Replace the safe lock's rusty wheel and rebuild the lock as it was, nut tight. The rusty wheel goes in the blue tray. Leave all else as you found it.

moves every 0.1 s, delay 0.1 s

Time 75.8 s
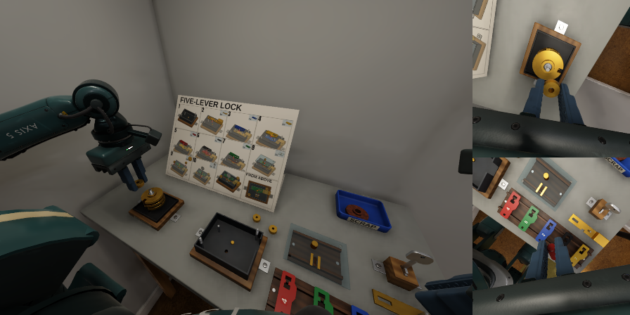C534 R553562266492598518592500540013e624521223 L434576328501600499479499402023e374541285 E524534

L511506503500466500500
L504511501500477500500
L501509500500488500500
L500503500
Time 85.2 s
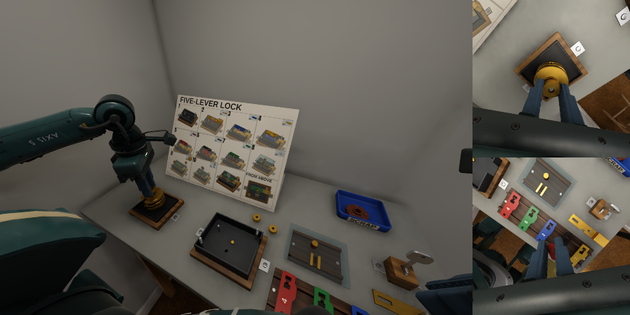C534 R553562266492598518592500540013e624521223 L438583328501600499515499401025e375542289 E524534

L500500500500545500500
L500500500500550500500
L500500500500552500500
L500500500500553500500
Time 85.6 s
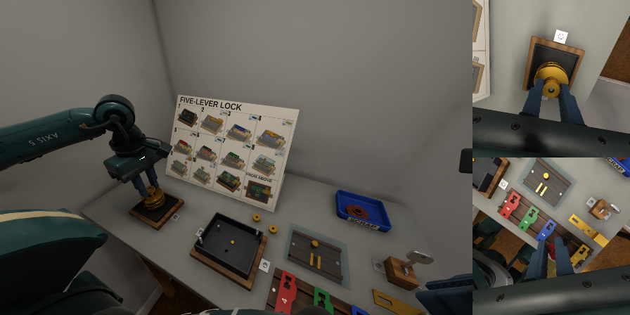C534 R553562266492598518592500540013e624521223 L438583328501600499450500413025e375542289 E524534

L500500500500553500500
L499500500501553500500
L499500500501553500500
L499500500500553500500
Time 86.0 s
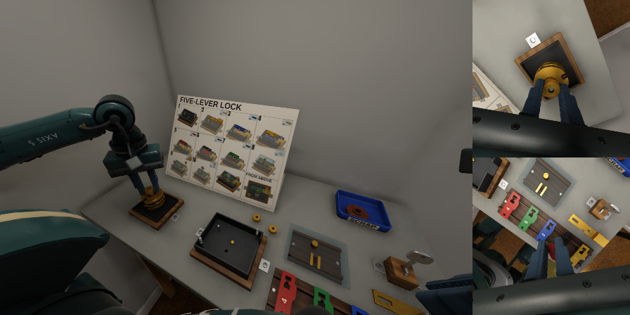C534 R553562266492598518592500540013e623521223 L438583328501600500403501474025e375542288 E524534

Re500499500 L499500500500553500500e500504501
L499500500500553500500
L499500500500554500500
L499500500500553500500
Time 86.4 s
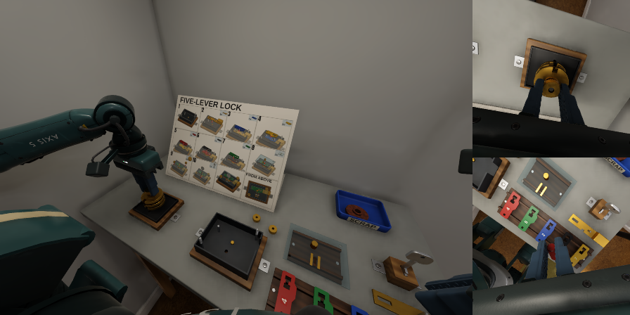C534 R553562266492598518592500540013e623521223 L438583328501600500414501551024e375543289 E524534

L499500500500553500500
L499500500500553500500
L499500500500553500500
L499500500500553500500
